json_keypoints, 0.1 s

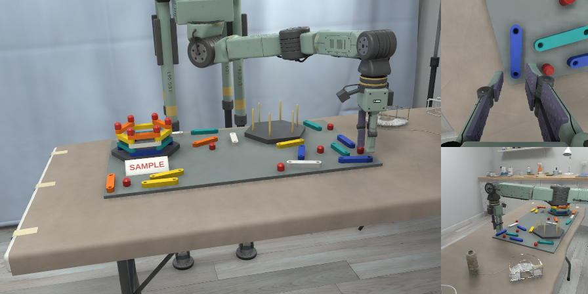R 850 306 62, 0 0 -100, -98 22 0, 33. Base. Camera 1828 -242 470, -92 16 -36, 18 98 -4
{"arm": {"points": [850.5, 306.1, 181.6, 876.0, 300.2, 61.5, 823.9, 312.0, 61.7]}, "base": [0.0, 0.0, 0.000]}

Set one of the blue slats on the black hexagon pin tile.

{"arm": {"points": [850.2, 306.0, 181.9, 876.5, 300.2, 62.0, 824.3, 312.0, 61.9]}, "base": [-0.2, -0.1, 0.000]}
